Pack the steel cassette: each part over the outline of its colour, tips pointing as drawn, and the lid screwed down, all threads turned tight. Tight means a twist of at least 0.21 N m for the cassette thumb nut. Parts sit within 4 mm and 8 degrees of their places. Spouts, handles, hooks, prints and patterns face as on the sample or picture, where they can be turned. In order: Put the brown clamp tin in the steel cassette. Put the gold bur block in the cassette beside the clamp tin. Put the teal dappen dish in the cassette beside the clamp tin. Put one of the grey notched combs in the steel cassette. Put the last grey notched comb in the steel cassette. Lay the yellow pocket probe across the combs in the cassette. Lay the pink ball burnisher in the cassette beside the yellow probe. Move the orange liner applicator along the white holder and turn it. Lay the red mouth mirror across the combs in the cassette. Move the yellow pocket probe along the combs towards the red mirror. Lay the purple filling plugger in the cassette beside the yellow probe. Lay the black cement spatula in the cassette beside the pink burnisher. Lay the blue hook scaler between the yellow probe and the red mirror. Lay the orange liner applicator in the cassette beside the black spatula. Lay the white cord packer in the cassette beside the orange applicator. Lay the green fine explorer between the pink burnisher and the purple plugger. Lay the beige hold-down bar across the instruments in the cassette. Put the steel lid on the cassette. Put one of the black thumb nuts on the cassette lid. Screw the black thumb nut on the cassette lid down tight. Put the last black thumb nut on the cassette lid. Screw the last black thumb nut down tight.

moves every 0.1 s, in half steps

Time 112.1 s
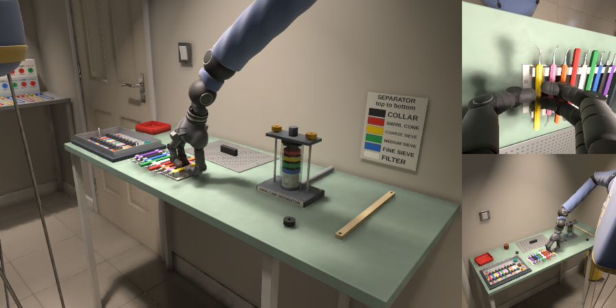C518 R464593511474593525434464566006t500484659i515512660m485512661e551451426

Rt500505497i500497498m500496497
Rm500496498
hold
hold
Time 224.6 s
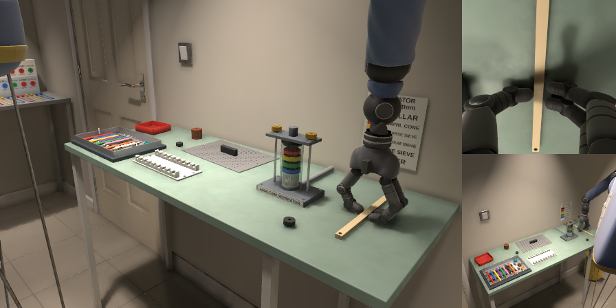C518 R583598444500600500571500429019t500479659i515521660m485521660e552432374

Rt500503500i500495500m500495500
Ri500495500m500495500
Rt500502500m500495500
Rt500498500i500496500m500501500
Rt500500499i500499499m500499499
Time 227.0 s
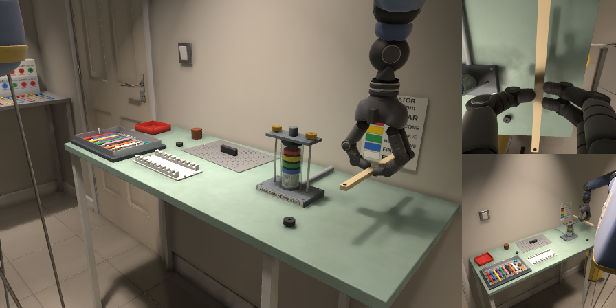C518 R583570444500600500571500429011t500482658i515516660m485516660e547426355

R496400500e491490473
R490404505e492496483
R476412517498504500500e497500492
R457424531498510500500
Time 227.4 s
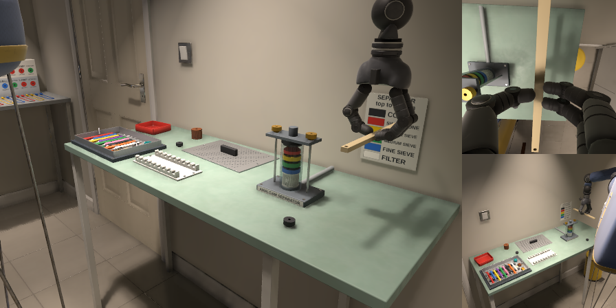C518 R581547445500600500570500428011t500482658i515516660m485516660e545425348

R438446545500514502500
R425472554500516502500
R420490559498516502500e518510540
R420496559498518502500e519514546
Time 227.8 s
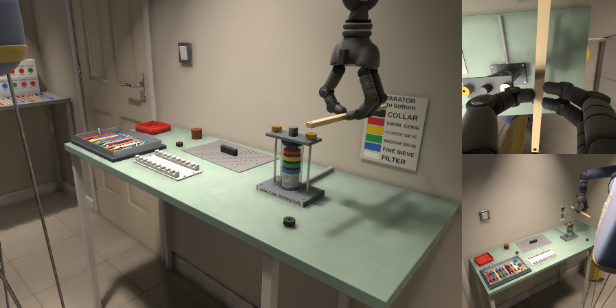C518 R567540456500600500561500421011t500482658i515516660m485516660e546425353

R420498557500518500500e517510544
R419498555500518500500e517504548
R417496555500518502500e516504555
R419496555500518502500e516510559
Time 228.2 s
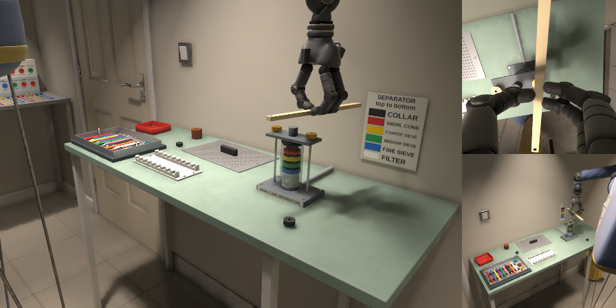C518 R550540468500600500550500413011t500482658i515516660m485516660e550427364

R419496555500516502500
R419496555502516502500
R419496555502518500500
R419498555500518500500
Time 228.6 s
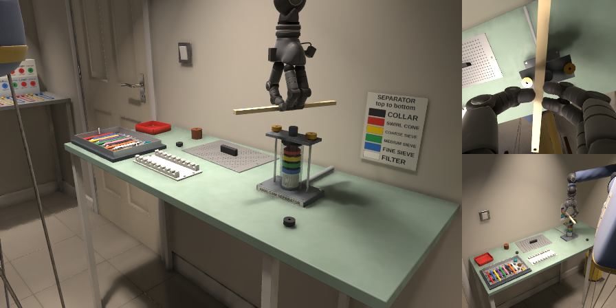C518 R533540481500600501538501408011t500482658i515516660m485516660e553428377

R419498555500518502500
R419496555500518502500
R419496555500518502500
R420496557502516500500
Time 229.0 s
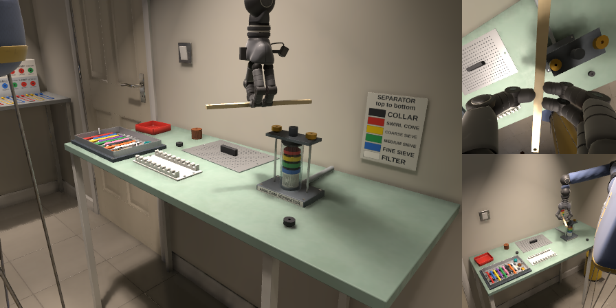C518 R516540493500600501525501403011t500482658i515516660m485516660e555430395

R421496555502516500500
R421496553500516502500e499502587
R421498553500518502500e494500591
R421496555500518500500e492498591
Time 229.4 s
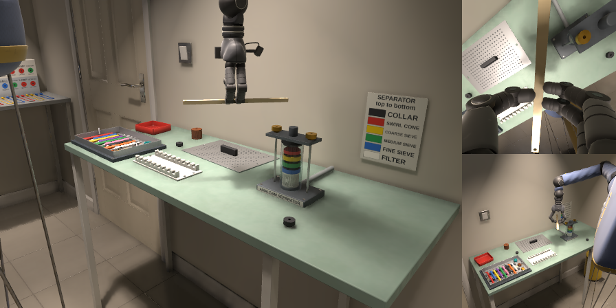C518 R500540506500600501513501401011t500482658i515516660m485516660e555431415

R419498553500518500500
R419496555502518500500
R419498555502516500500e480488595
R419496555500516502500
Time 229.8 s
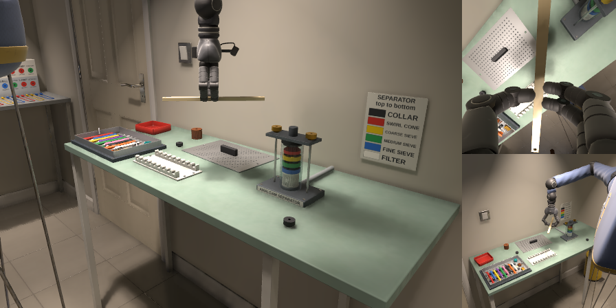C518 R483540518500600502499502400011t500482658i515516660m485516660e551430437

R419494555500518502500
R419496555500518500500e461450605
R421498555502518500500e455434605
R416494559502518500500e449450606
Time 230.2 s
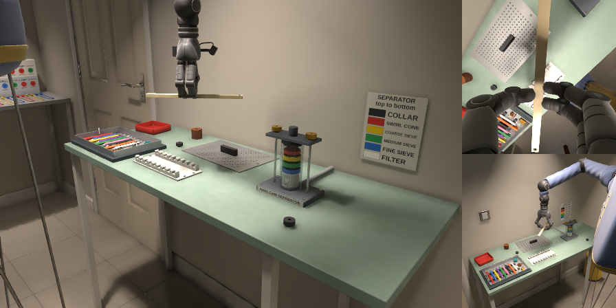C518 R467540530500600502486502401011t500482658i515516660m485516660e542422460

R416496557500518500500
R419496555500518500500
R421498553502518500500
R421498555502518500500e446502578
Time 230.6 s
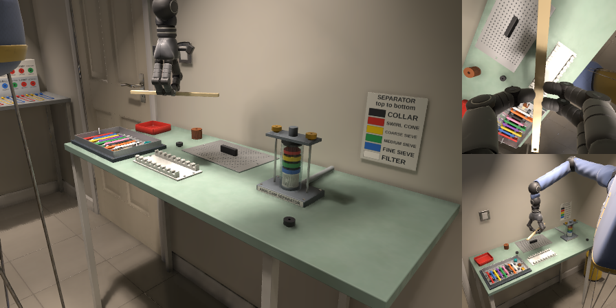C518 R449540542501600502473502404011t500482658i515516660m485516660e531420481

R419496555502518500500e438482581
R419496555502516500500e432470580
R421502555502516500500e430484576
R421514553500518500500e433510569
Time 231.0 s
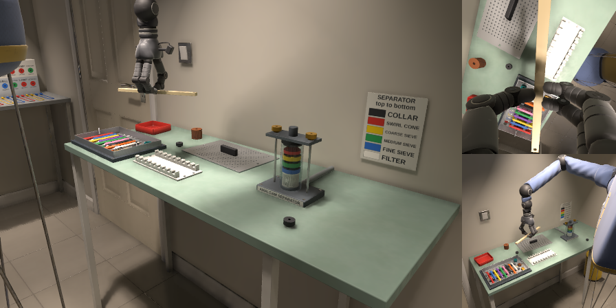C518 R432541555501600502461502408011t500482658i515516660m485516660e516416499

R425524552502516502500e438524561
R431538548502516502500
R434548545502514500500
R436556541502514500500
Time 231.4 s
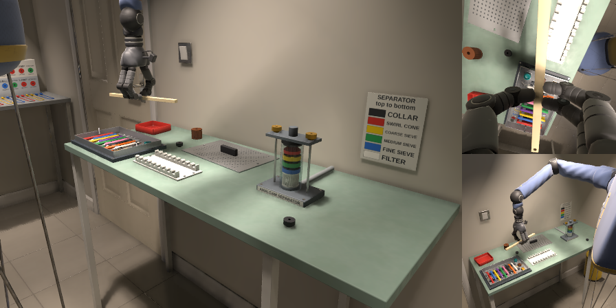C518 R417549566501600502450502414011t500482658i515516660m485516660e501422513

R438560541502514500500
R440560541502514500500
R442562538502512500500e434546541
R442562538502512500500
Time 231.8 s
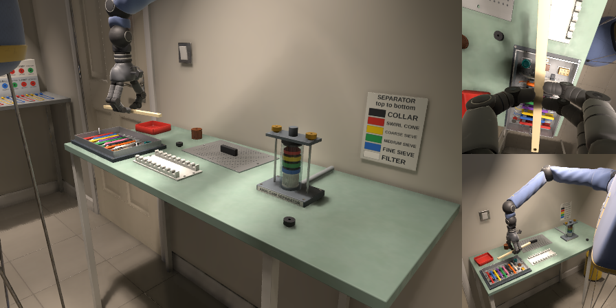C518 R404562575502600501441502419011t500482658i515516660m485516660e487432522

R442562540502514500500
R444558538502512500500
R462536524502508500500
hold
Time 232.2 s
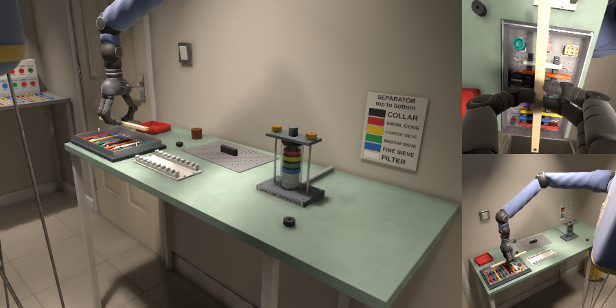C518 R394575583502600501435502424011t500482658i515516660m485516660e474441529

hold
hold
R498496498502500500500
hold
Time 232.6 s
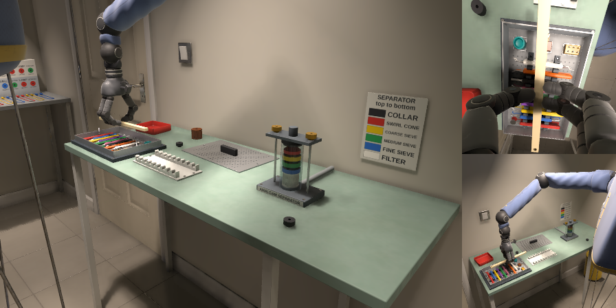C518 R394574583502600502434503425011t500482658i515516660m485516660e474441529

R485510508500502500500
R466534522500508500500
R455546529500510498500
R462538522500508498500i500493496m500493496
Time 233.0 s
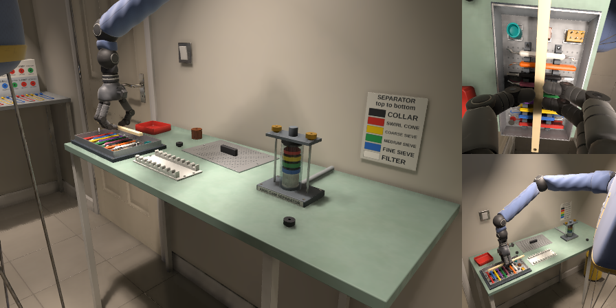C518 R388581587502600502431503428011t500482658i515516660m485516660e466447531

R477520514502504500500
R490506503
hold
hold
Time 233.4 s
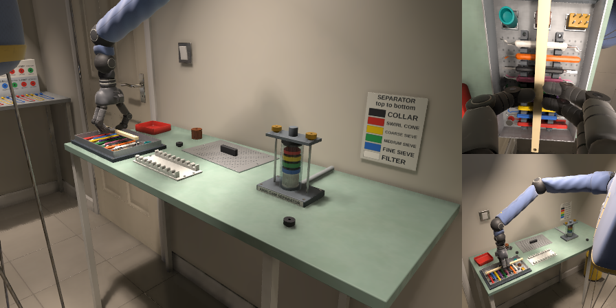C518 R385584589502600502430503429011t500482658i515515659m485515659e463449532

hold
hold
hold
R498498496
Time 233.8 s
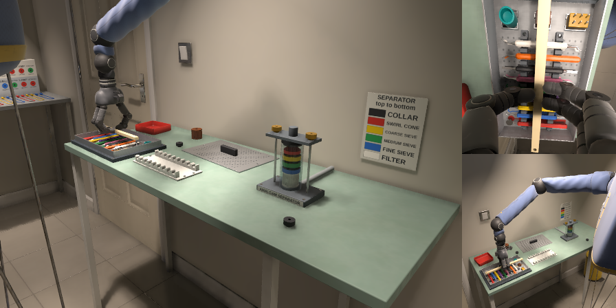C518 R385584589502600502430503429011t500482658i515515659m485515659e463449532

hold
hold
hold
hold
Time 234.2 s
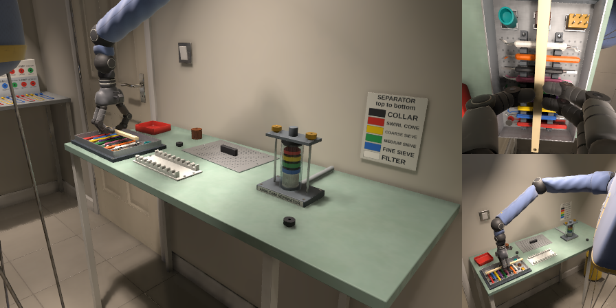C518 R385584589502600502430503429011t500482658i515515659m485515659e463449532

R498502500
R500508500
R500512500
R498512498e490506503
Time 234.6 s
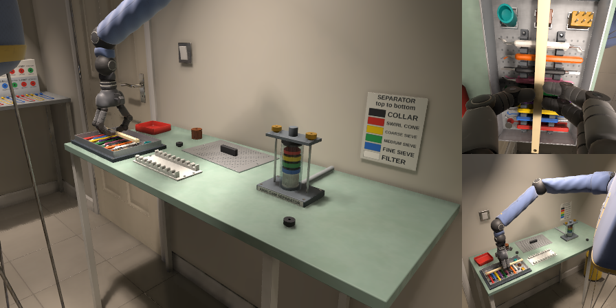C518 R386586590502600502430503429011t500482658i515515659m485515659e463450532

R498512498502498500500
R496512498
R498512498
R498512498
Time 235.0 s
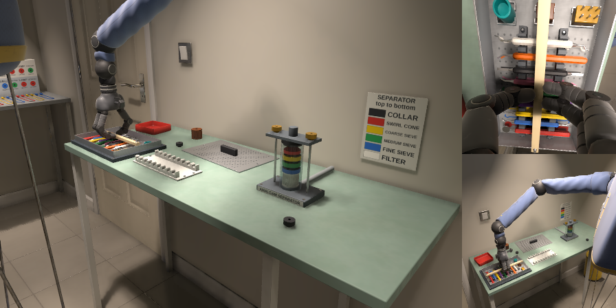C518 R385589590502600503431504428011t500482658i515515659m485515659e462451532

R500512498
R500512496
R498506498
hold
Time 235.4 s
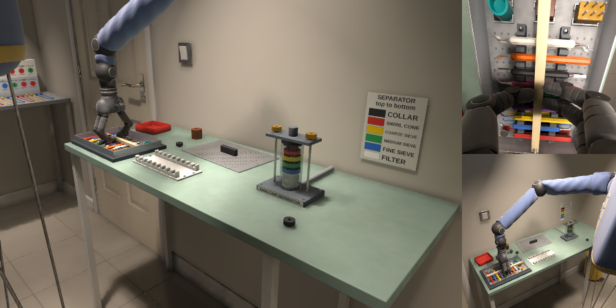C518 R386592590502600503430504428011t500482658i515515659m485515659e461453532

R498498498
hold
Rt500506497i500495498m500495498
Rt500502499i500498499m500498499
Rt500499500i500501500m500501500
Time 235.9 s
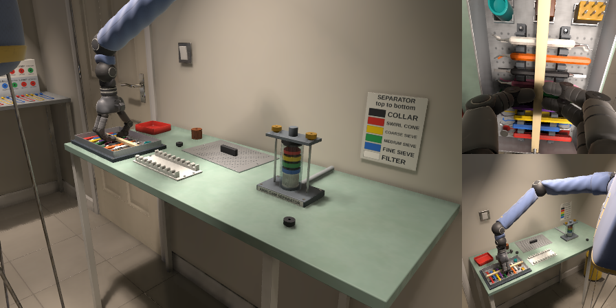C518 R385592589502600503430504428011t500482658i515515659m485515659e461453532

Rt500498500i500502500m500502500
Rt500497500i500503500m500503500
Rt500497500
R498496498i500502500m500502500
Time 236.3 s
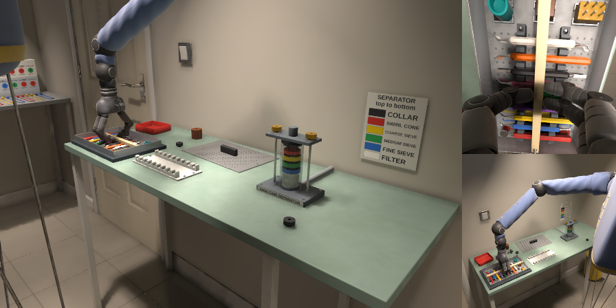C518 R386592589502600503430504428017t500479658i515518659m485518659e461453532

Ri500502500m500502500
R498494498
R498486498
R498472498
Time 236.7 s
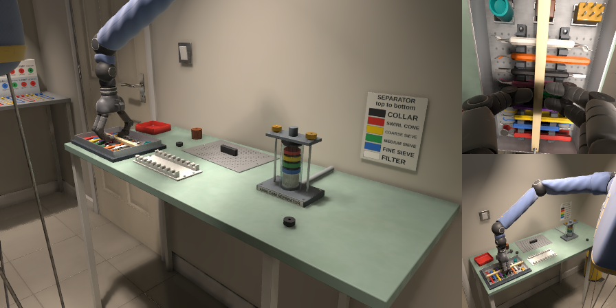C518 R386591589502600503430504428020t500478658i515520659m485520660e462453532

R500456498
R510450495t500496500i500505500m500504500
R541460488498502500500t500495500m500505500
R574480478i500504501e562482477
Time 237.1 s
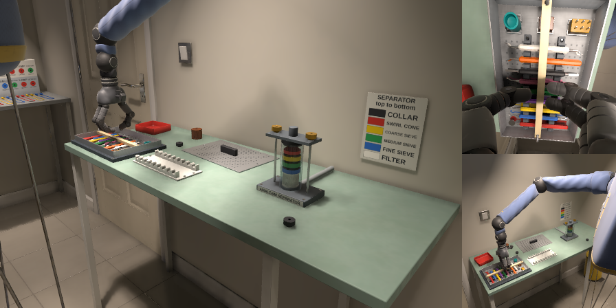C518 R389582588502600503430504429026t500475658i515524659m485523660e468447531

R599496469e581486465
R611500466500502500500e586492459
R617500465e591496450
R615500466498502500500e587494448
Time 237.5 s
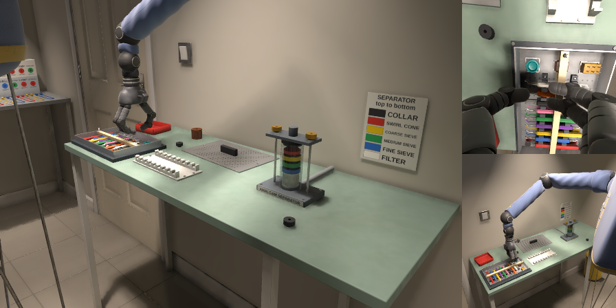C518 R413582582502600503429504429030t500473658i515525660m485525660e487444522

R613502466e585494445
R611502466498502500500e577494446
R615500466e578492439
R615500466498502500500e572494440
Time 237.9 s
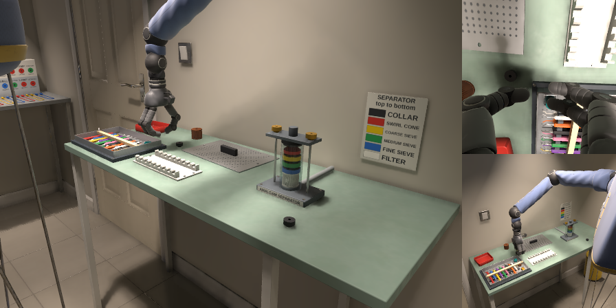C518 R438583575502600502428502430030t500473658i515525660m485525660e505442509

R615502466498504500500e568496438
R613500468e566492437
R613502468500502500500e561496435
R615502466500502500500e559494433
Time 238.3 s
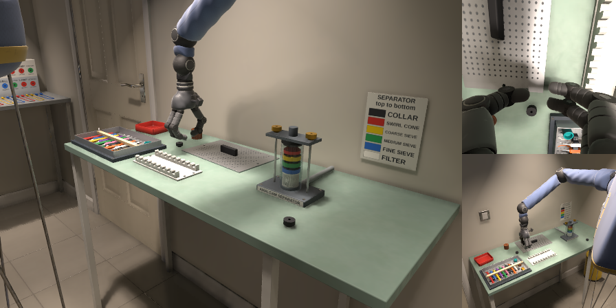C518 R463584568501600501427501432030t500473658i515525660m485525660e520440495

R615500468500502500500e554492436
R613502466498502500500e548496439
R603498469e539496448
R592500472500502500500e533498452
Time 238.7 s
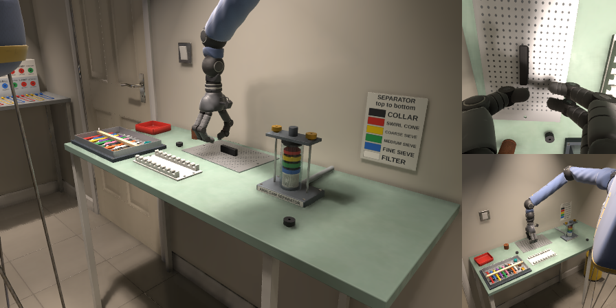C518 R488585561500600500426500433030t500473658i515525660m485525660e530438481

R566500481
R541498488
R517496492
hold
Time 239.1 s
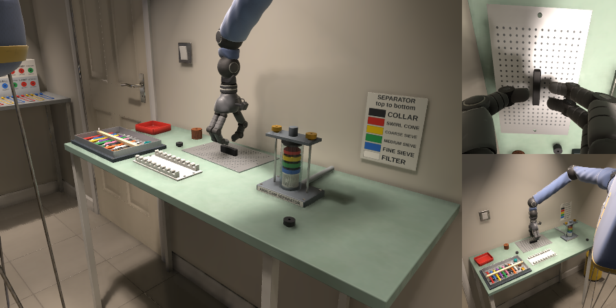C518 R498585558500600500426500433030t500473658i515525660m485525660e534437475

hold
hold
R496514504
R497532508
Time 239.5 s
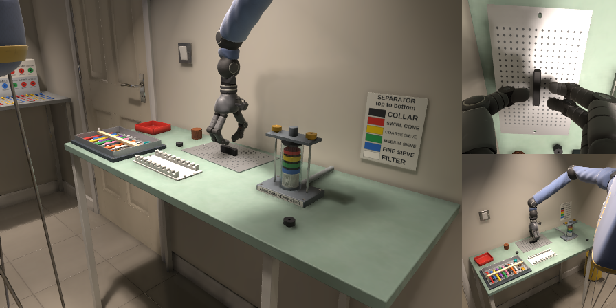C518 R498586559500600500426500433030t500473658i515525660m485525660e534438476

R497538506
R499530506
R498524500500500500500
R498518498
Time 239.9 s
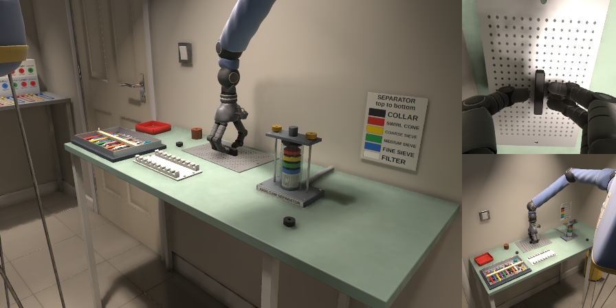C518 R498594560500600500426500433030t500473658i515525660m485525660e531443479

R496510498
hold
R498496498
Rt500506501i500496500m500496501
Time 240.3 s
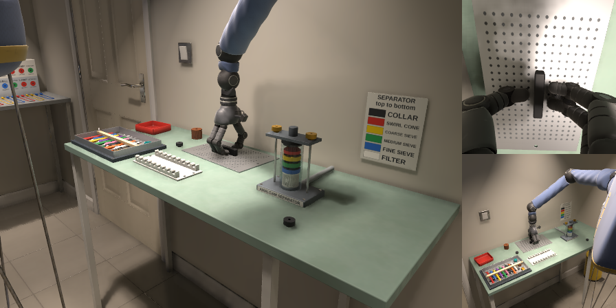C518 R498596560500600500426500433030t500473658i515525660m485525660e531444479

Ri500495500
Rt500505500i500495500m500495500
Rt500503500i500495500m500495500
Rt500503500i500495500m500495500
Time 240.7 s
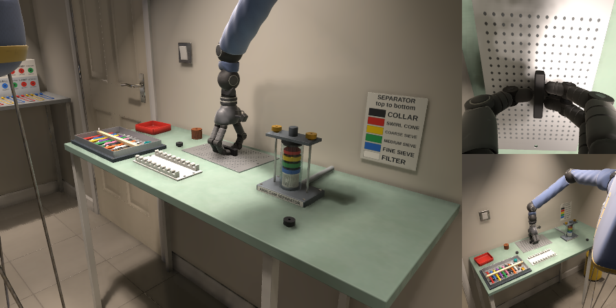C518 R498596560500600500426500433018t500479659i515519660m485519660e531444479

Ri500495500m500495500
Rt500504500i500495500m500495500
Rt500499499i500499499m500499499
Rt500504496i500496497m500496497
Rt500509494i500493495m500492495
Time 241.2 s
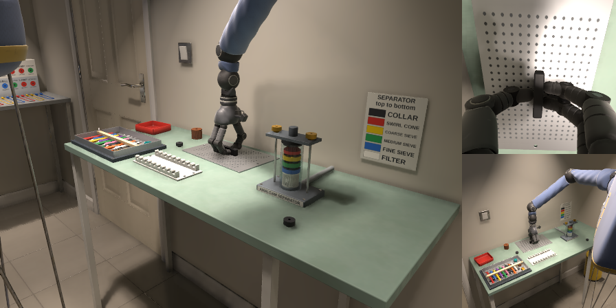C518 R498596560500600500426500433013t500480659i515516660m485516660e531444479

Rt500512493i500490495m500490495
hold
Rt500512494i500490496m500490496
hold
hold
Rm500490495
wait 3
R498494498
hold
R500492498
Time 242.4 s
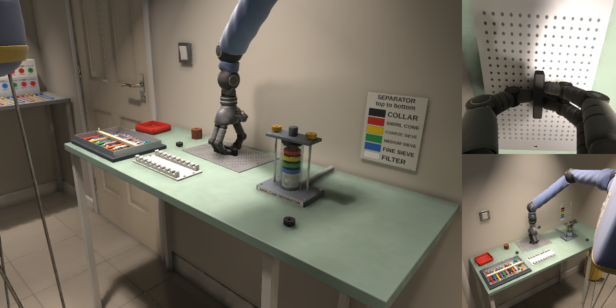C518 R498596560500600500426500433010t500482658i515515660m485515660e531444479

hold
R498494498
hold
R498488498
R498478498e500488502
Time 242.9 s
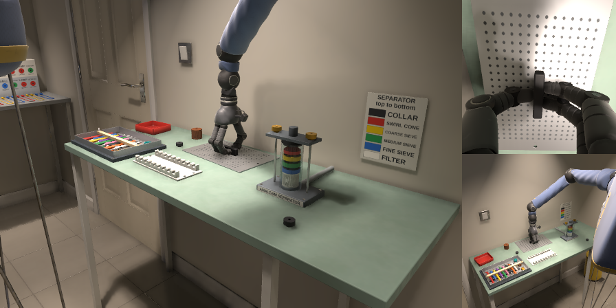C518 R498595560500600500426500433010t500482658i515515660m485515660e531443479

R492468501
R480462504
R463456508
R439452513
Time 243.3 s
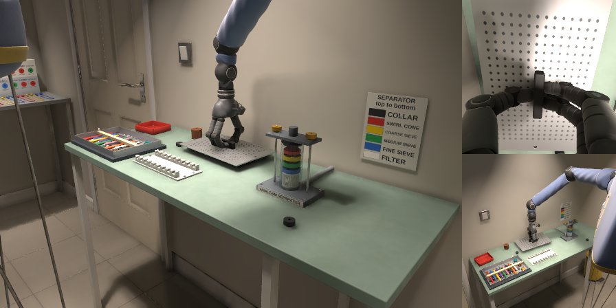C518 R495589561500600500426500433010t500482658i515515660m485515660e531439479

R422444518
R412442521498498500500e472482541
R408446520e465482550
R402454523500498500500e461490552
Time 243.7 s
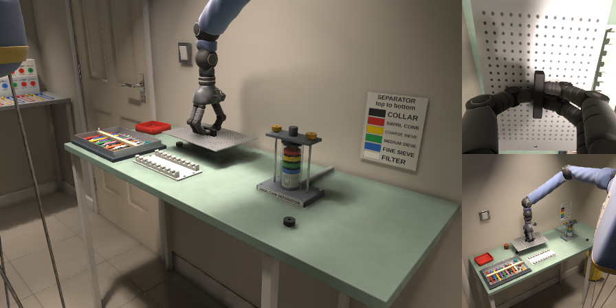C518 R477578566500600500426500433010t500482658i515515660m485515660e526435487

R400464523e459496551
R398476523500498500500e452502555
R396484523e444506562
R394494523e442512560
